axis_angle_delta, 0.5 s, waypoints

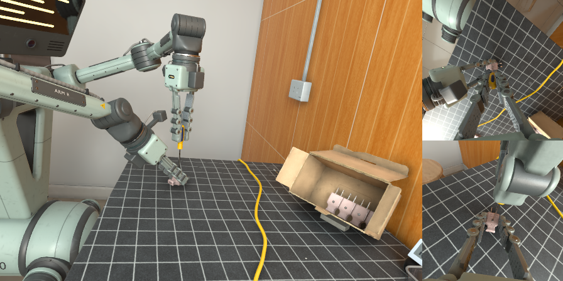R 527 -135 25, 54 46 -71, 65 -76 0, 28. L 531 -128 136, 0 0 -100, 70 71 0, 14. Camera 524 -764 314, 13 95 -29, 99 -10 10

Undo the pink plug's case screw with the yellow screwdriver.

right position: 0.0 0.0 -0.1; rotation: -0.07 1.00 -0.01 0.1; gripper: 0.0
left position: 0.1 0.1 -0.8; rotation: 0.05 0.12 0.99 0.1; gripper: 0.0
